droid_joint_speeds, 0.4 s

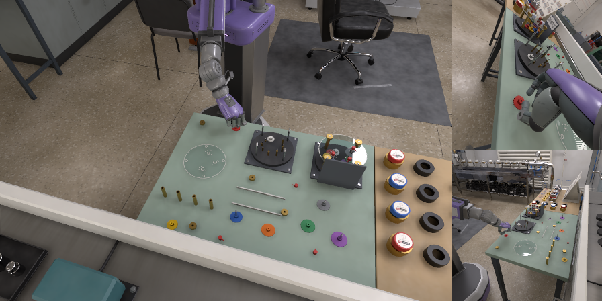R joints -31 75 11 33 -51 -60, 470 358 24, 0 0 -100, 25 97 0, 0, tips 17 34 104, 18 62 105, 7 36 87, -8 31 78, -18 32 70. Torso joints 706. Base. Camera 1157 788 852, -52 -37 -77, -54 84 -4

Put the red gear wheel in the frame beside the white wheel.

[0.00, -0.02, 0.002, 0.01, 0.02, -0.02, 1.00, 0.000, 0.000, 0.000, 0.000, 0.000, 0.000, 0.000, 0.000, 0.000, 0.000, 0.000, 0.000, 0.000, 0.000, 0.000, 0.000, 0.000, 0.000, 0.000]
